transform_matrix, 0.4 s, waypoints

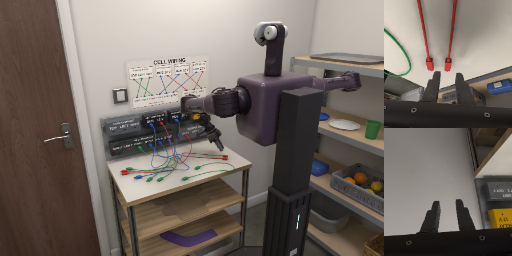R 486 -366 212, 75 15 -65, -19 98 0, 26. L 471 -50 58, -37 -37 -85, 70 -71 0, 25. Base. Camera -778 851 792, 81 -45 -36, -49 -87 -2
right matrix: -0.634 -0.192 0.749 0.486 -0.121 0.981 0.150 -0.366 -0.764 0.004 -0.645 0.212; gripper: 0.026
left matrix: 0.604 0.704 -0.374 0.471 0.599 -0.710 -0.370 -0.050 -0.526 -0.001 -0.850 0.058; gripper: 0.025
base: 0.000 0.000 0.000

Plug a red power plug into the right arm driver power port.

right matrix: -0.634 -0.192 0.749 0.486 -0.122 0.981 0.149 -0.365 -0.764 0.003 -0.646 0.212
left matrix: 0.604 0.698 -0.386 0.455 0.590 -0.716 -0.373 -0.064 -0.537 -0.002 -0.844 0.017
